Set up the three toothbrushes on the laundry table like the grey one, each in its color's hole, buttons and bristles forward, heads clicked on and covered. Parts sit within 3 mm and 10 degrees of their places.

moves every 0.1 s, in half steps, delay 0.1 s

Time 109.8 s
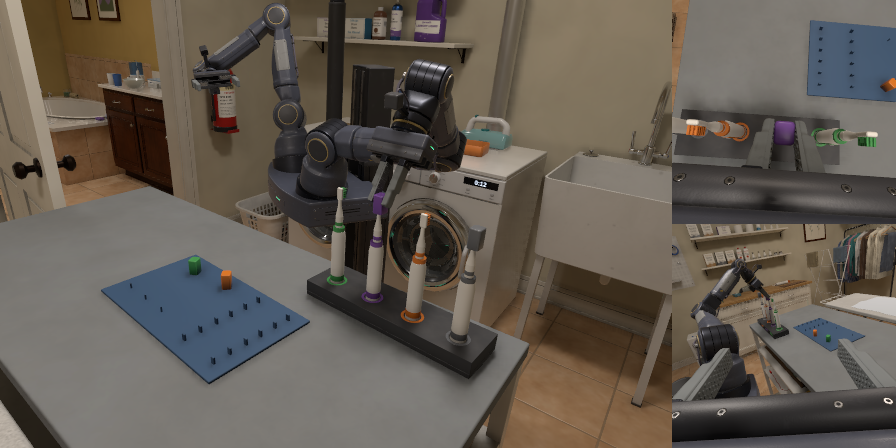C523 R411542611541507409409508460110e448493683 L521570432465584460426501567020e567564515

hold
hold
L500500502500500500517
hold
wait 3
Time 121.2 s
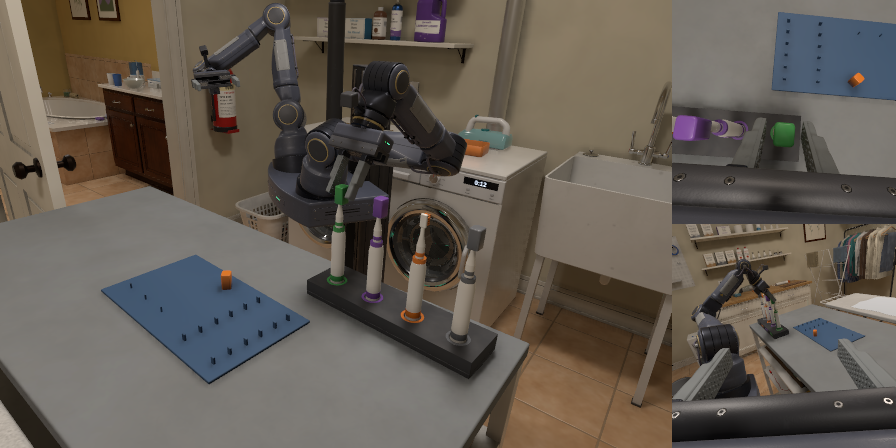C523 R411542611541507409409508460110e448493683 L504571447465586462426500567037e568566515

L514430535500490500500e501458510
L498424542500482500500e494454503
L461456534502476498500e485460488
L423502518502474498500
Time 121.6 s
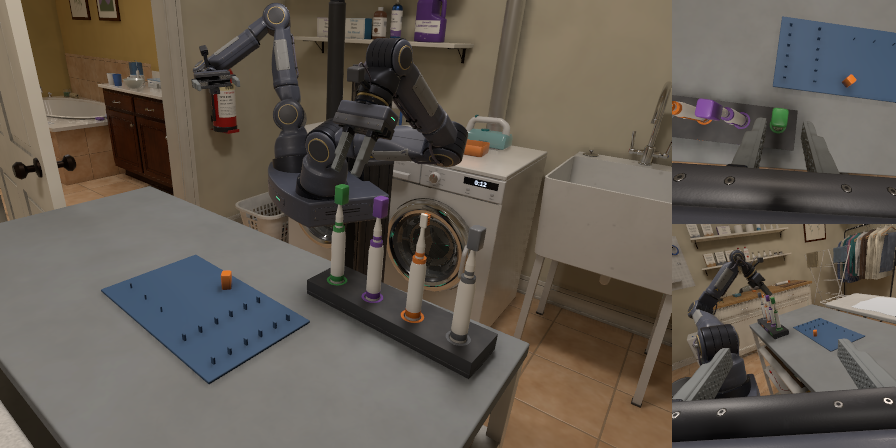C523 R411542611541507409409508460110e448493683 L506559453468586460421500562037e568559517

L402538502502472498500
L403554494500472500500
L409558491500474500500
L411560491498474500500
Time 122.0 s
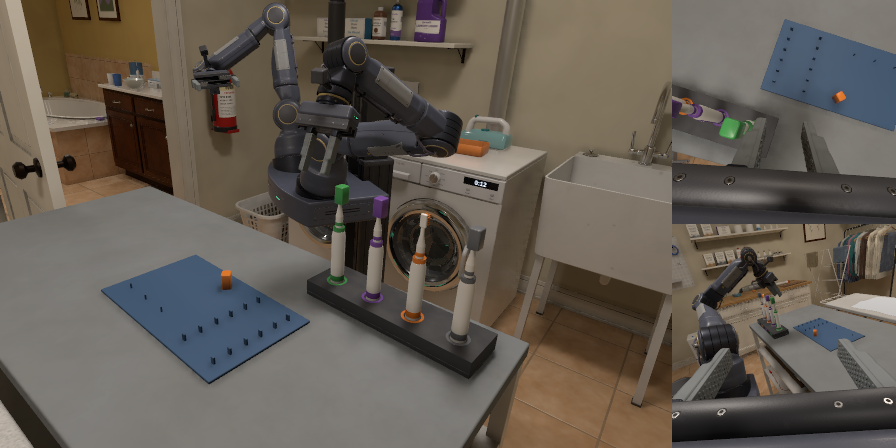C523 R411542611541507409409508460110e448493683 L489564454478587455411500545037e562553511

L408560489498472500500
L408562489498472500500e430482443
L413564491498474500500e426490443
L415570491496474502500e420498444
